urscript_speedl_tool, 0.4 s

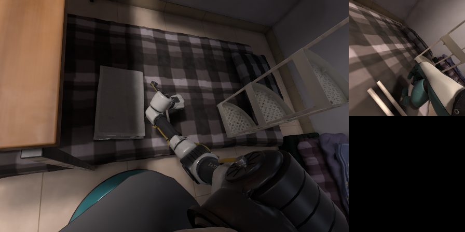R 276 781 371, 18 98 3, 84 -17 51, 14, tips 17 26 106, 17 68 108, 6 43 74, -10 40 66, -22 39 60. Base. Head -43 47. Camera 1012, 32 88 35, 94 -34 0

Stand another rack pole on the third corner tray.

speedl(in_tool([-0.095, -0.052, 0.132, 0.34, 0.08, 0.57]), a=5)
rq_move(216)
set_thumb([0.000, 0.000, 0.000])
set_index([0.000, 0.000, 0.000])
set_middle([0.000, 0.000, 0.000])
set_ring([0.000, 0.000, 0.000])
set_little([0.000, 0.000, 0.000])
set_base([0.000, 0.000, 0.000])
set_head([0.00, 0.00])
